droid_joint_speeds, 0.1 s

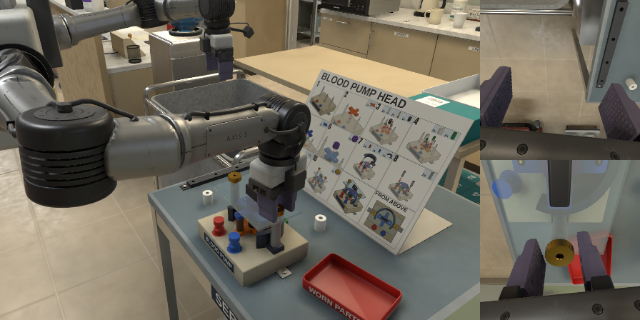R joints 116 80 -122 101 93 -82 89, 442 -520 139, 0 0 -100, 94 35 0, 37. L joints 97 14 -84 89 97 -97 75, 520 -8 250, 0 0 -100, 0 -100 0, 94. Torso joints 322. Base. Camera 156 -1045 563, 33 81 -48, 92 -38 -1

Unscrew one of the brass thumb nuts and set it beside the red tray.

[-0.15, -0.03, 0.14, -0.08, 0.05, -0.02, 1.91, 1.00, 0.00, -0.01, 0.00, -0.01, 0.00, 0.00, -0.01, 0.00, 0.000, 0.000, 0.000, 0.00]
